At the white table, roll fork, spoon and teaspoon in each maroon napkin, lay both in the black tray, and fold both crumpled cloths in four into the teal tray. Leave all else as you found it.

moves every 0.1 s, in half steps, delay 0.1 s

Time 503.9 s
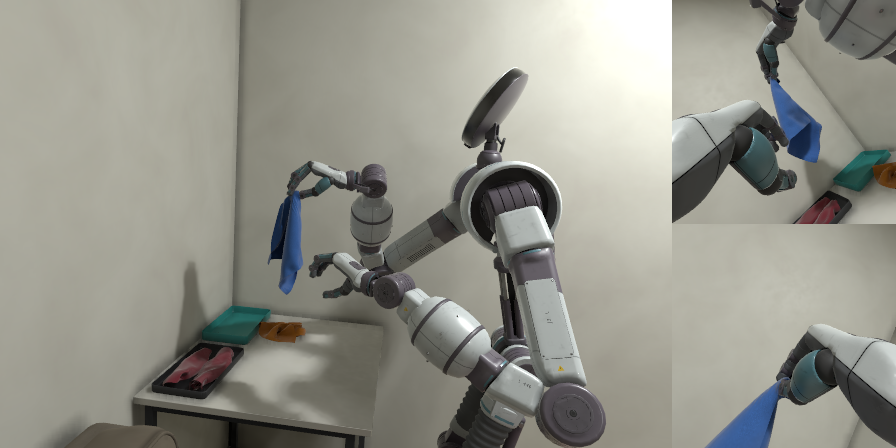C508 R469526602422563502437422502000t520549652i528565655m506564654e545601673 L496586566437560550547580462045t521475653i530409655m506409654e624618462

hold
hold
hold
hold
hold
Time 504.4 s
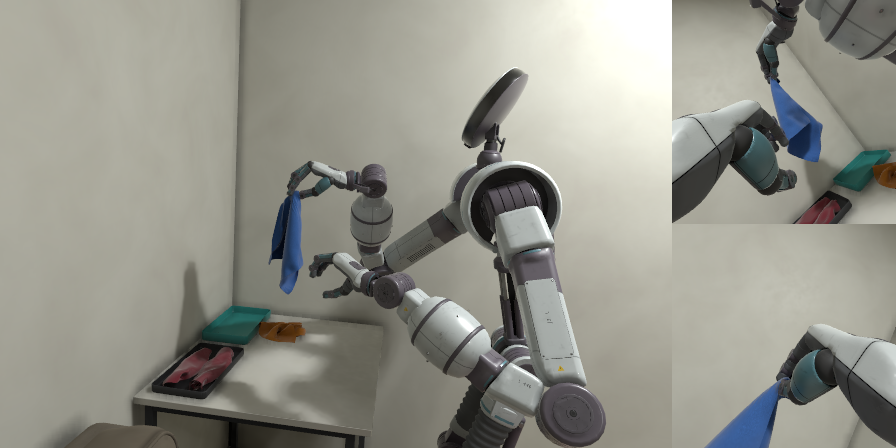C508 R469526602422563502437422502000t520549652i528565655m506564654e545601673 L496586566437560550547580462045t521475653i530409655m506409654e624618462

hold
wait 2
L501504504505498506500t500501500
L502508509510496512500
L500512513514494520500
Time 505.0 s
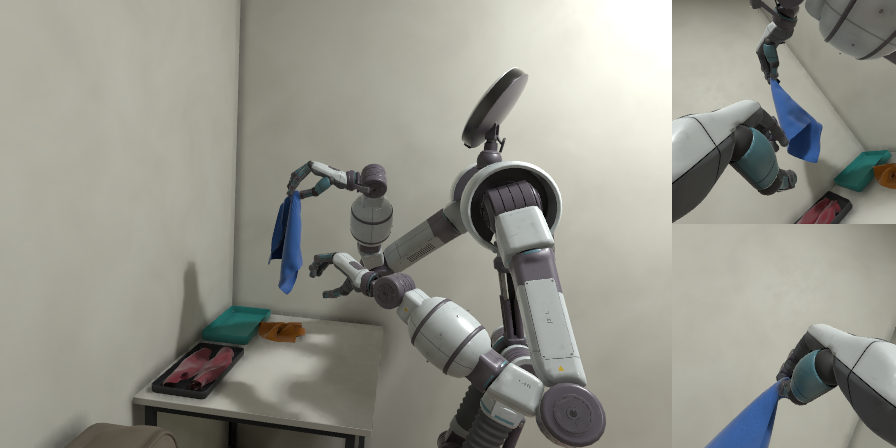C508 R469526602422563502437422502000t520549652i528565655m506564654e545601673 L496586566436557551545582464046t521475653i530409655m506409654e627619465

L499510517516492525500
L497512521519492526500
L495512522519492526500
L495510522518492524500
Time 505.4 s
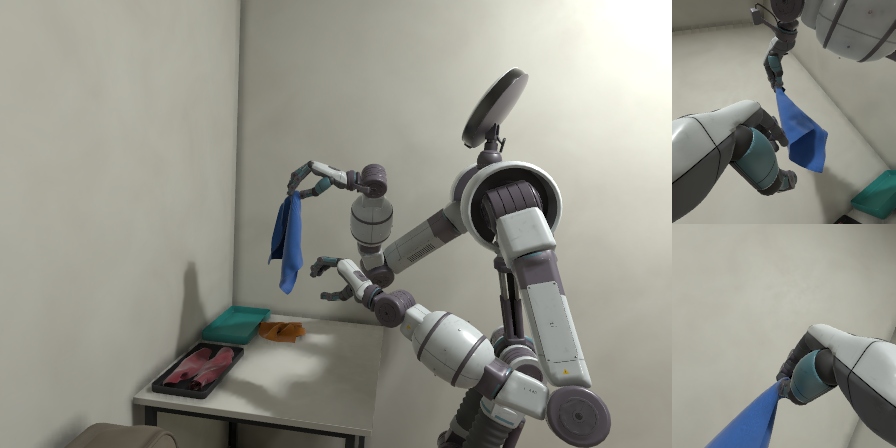C508 R469526603422563502437422502000t520549652i528565655m506564654e545601673 L495587570425539553531592477046t521475653i530409655m506409654e634624473

L495510522518492524500
L495508525519492526500
L494508526518492527500
L493506529515490527500
